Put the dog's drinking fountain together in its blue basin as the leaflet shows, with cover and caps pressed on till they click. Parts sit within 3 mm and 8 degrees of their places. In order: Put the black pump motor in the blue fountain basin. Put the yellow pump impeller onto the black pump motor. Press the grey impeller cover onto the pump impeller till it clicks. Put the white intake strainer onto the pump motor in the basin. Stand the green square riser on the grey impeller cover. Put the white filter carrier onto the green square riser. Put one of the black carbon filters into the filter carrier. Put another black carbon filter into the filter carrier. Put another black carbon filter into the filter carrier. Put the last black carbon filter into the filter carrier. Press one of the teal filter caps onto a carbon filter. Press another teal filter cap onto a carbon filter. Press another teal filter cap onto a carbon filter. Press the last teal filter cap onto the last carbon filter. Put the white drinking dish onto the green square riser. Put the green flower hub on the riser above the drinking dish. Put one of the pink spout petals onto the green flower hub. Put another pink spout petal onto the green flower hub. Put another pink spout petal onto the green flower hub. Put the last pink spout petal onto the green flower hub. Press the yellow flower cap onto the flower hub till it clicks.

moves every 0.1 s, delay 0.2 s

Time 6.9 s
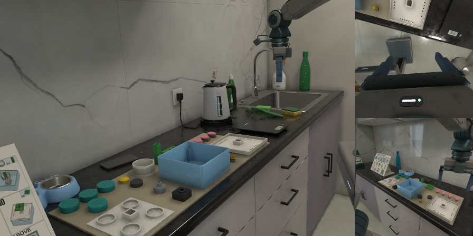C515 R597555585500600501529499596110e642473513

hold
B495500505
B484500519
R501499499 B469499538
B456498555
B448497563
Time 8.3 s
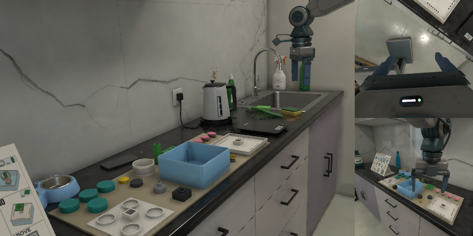C515 R606555556499600501500499600110e671472499

B550503562
R498500498 B555503566
B553503562
B544502551
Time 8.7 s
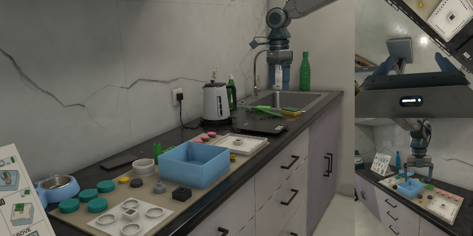C515 R579556541499600500486500599110e654473496

B531501537
B516500517
R502500502 B509500497
B514500479
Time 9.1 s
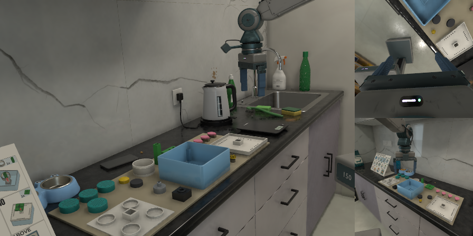C515 R555556523500600501473499596110e634472487

R500500501 B527499462
R497501500 B540498449
B550497439
R500500502 B556497433
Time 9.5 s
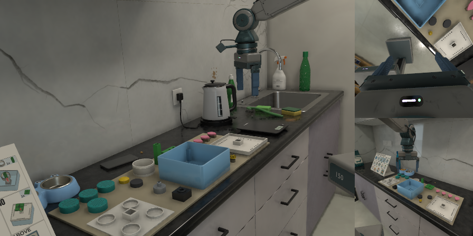C515 R551555529499600501480499598110e627472487

B559497430
B559496429
B556497431
B550497439
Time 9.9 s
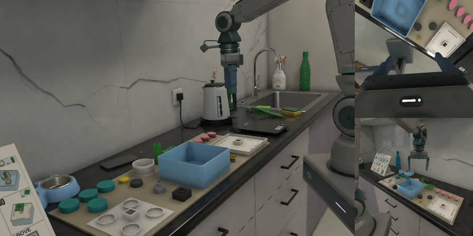C515 R540555547500600501500499600110e607472490

B541498452
B530499464
R501500499 B517499481
hold
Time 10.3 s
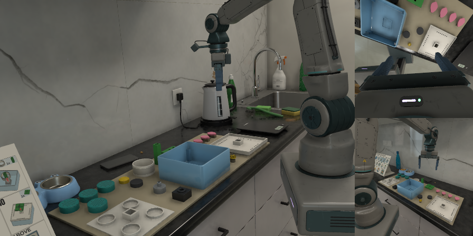C515 R534556564500600501517499599110e589473497

R501499498
R500499499
hold
hold
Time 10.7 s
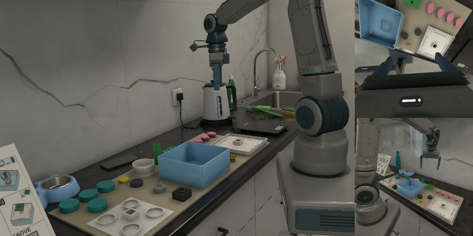C515 R533555565500600501519499598110e585472498

hold
R498496494500501500500
R494496487500502500492
R488506474500504500500
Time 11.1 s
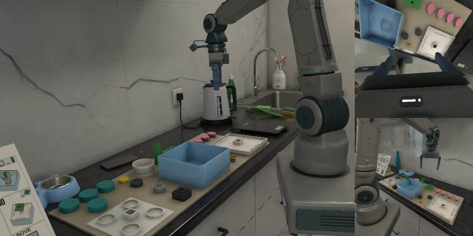C515 R532555565500600501519499598110e586472498

R483520464500506500494
R481528459500506500500
R481529457500506500494
R481528457500507500500
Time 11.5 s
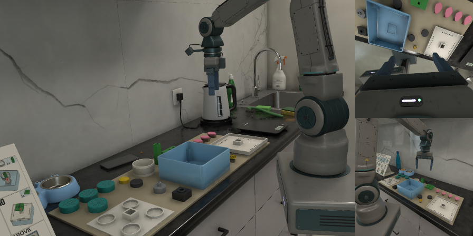C515 R527560554500600501526499597097e586472494

R480528457500507500494
R480528458499507500500
R480528458499506500494
R480528458500506500500
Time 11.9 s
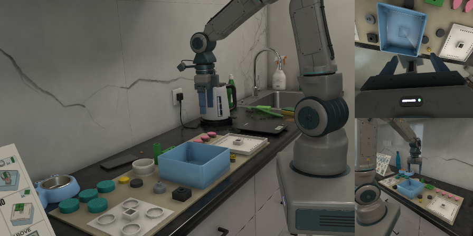C515 R517574533500600501536499593085e583472492

R481529457500507500494
R481529457500507500500
R480528458500506500494
R480528458500506500500
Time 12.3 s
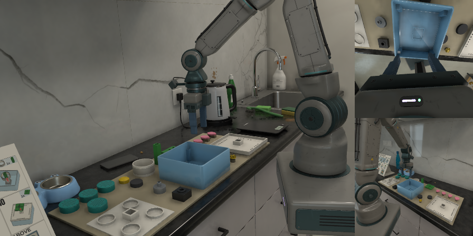C515 R509585517500600501544499590073e577473494

R480528458500507501494
R480528458500507501500
R481529459499507501497
R484530467499505500500
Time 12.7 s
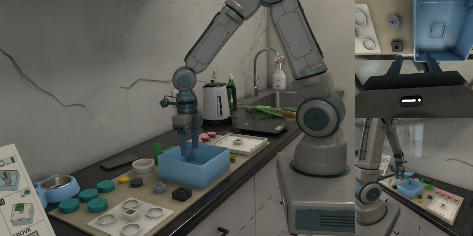C515 R500597499500600501553499585061e566477496

R490531478500503500500e469515501
R495529489500502501500
R498524495
R500513499
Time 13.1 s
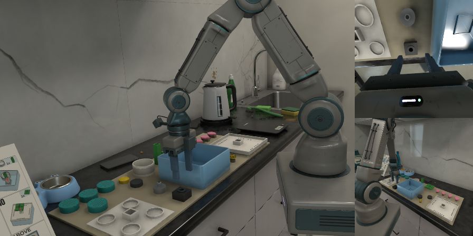C515 R494611487500600500559500581058e549484496

R500504501500500500500
hold
R500500501
R500501499
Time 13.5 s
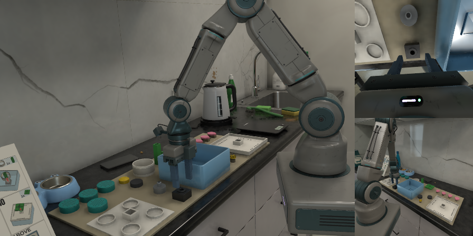C515 R494615486500600500559500581058e546486496

R498507499
R497513499
R497516500
R498516500
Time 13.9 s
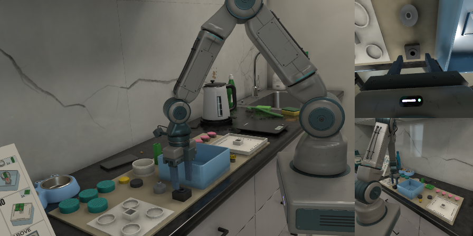C515 R493617486500600500559500581058e545486496

R499515500
R500513500
R500507499
hold
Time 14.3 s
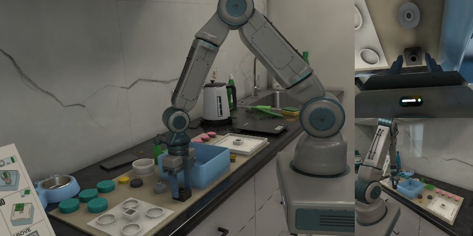C515 R492624486500600500559500581058e540490496

R500500500
R500500501500500500473
hold
hold
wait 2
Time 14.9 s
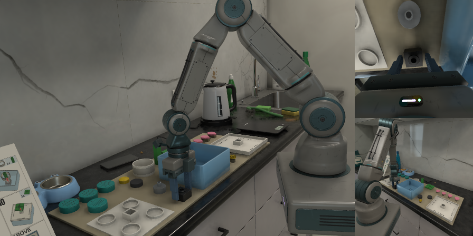C515 R492625486500600500559500581058e538491496

hold
hold
hold
R500489500500500500490
R500476500
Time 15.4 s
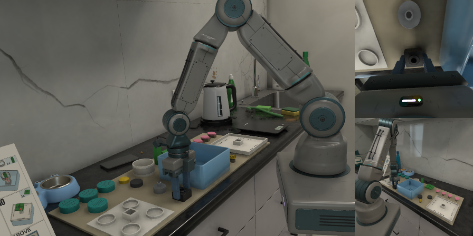C515 R492625486500600500559500581043e538491496

R501461503
R503454508
R506458521
R509468535
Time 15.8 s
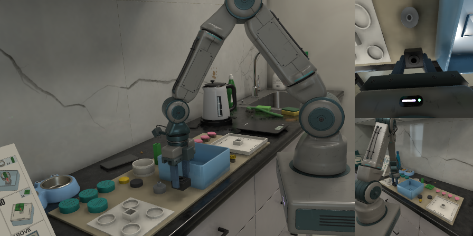C515 R493613487500600500559500581043e545486496

R511482545
R512493551
R513499553
R513502551e509502521
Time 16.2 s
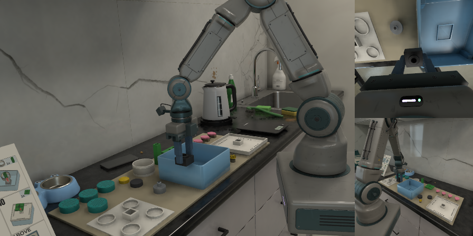C515 R497601502500600500559500581043e558480498

R512510545
R509519537
R506526526
R504529515
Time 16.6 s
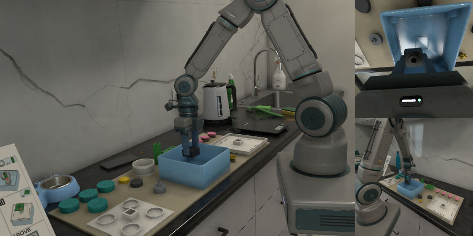C515 R503604523500600500559500581043e562481507

R503528507500500500500
R501523502
R500513501
R500504500
